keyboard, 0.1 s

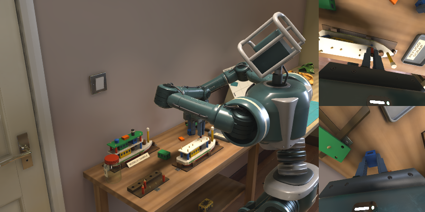R 161 795 1664, 0 100 0, 40 0 -92, 26. L 189 712 1466, -1 100 -1, 68 1 73, 9. Base. Camera 817, -1 36 93, 100 2 0

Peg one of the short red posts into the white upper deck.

R> x25 L> d1 w1 x9
